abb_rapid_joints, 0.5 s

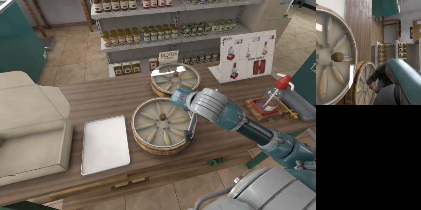R joints -14 57 9 139 26 -74 -7, 429 -326 1025, 29 -54 -79, 87 50 -2, 27, tips 15 18 124, 15 75 125, 6 44 74, -10 40 66, -21 39 60. Torso joints 779. Base. Camera 120 -41 1497, 58 -30 -76, -47 -88 0
MoveAbsJ [-14.1,56.9,8.8,139.0,26.5,-73.8,-6.6], vmax, fine, tool0;
g_MoveTo 26.6;
Set_thumb [14.7,18.0,124.2];
Set_index [15.1,75.4,125.4];
Set_middle [6.1,43.7,74.3];
Set_ring [-9.7,40.5,65.8];
Set_little [-21.4,39.1,59.7];
Set_torso [778.9];
Set_base [0.0,0.0,0.0];

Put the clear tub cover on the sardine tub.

Stop;
